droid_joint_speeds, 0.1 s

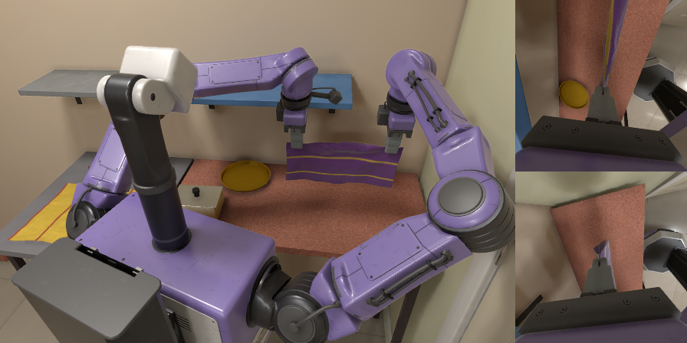R joints 153 45 46 87 -19 -106 -44, 528 -287 1063, 20 6 -98, -94 -27 -21, 2. L joints 140 -1 71 70 95 112 -47, 464 -67 1062, 20 6 -98, -94 -27 -20, 2. Torso joints 591. Base. Camera -252 -359 1536, 70 40 -59, 46 -89 -6

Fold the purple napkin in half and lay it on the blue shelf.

[0.00, 0.01, 0.00, 0.02, -0.02, 0.01, 0.00, 0.98, 0.00, -0.01, 0.01, 0.01, 0.00, -0.01, 0.03, 0.98, 0.090, 0.000, 0.000, 0.00]
